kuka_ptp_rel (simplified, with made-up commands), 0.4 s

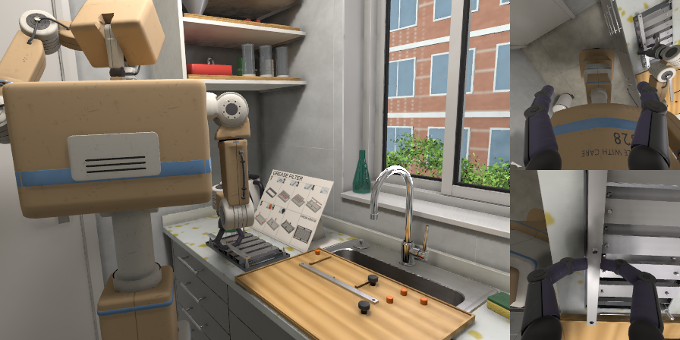R joints -5 2 -6 103 36 -94 38, 303 -294 35, 8 3 -100, 37 -93 0, 12, tips 0 -16 129, 0 12 130. L joints 147 -6 -103 89 -70 57 -81, 284 15 504, 0 0 -100, 0 -100 0, 126, tips 0 75 146, 0 -74 147. Torso joints 661. Base. Camera -926 -156 552, 97 -19 -17, -20 -98 -4

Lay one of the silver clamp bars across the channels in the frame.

R: PTP_REL {A1 0.06, A2 -1.76, A3 1.84, A4 -2.20, A5 -0.48, A6 2.37, A7 -1.69}
R: GRIP(0.0)
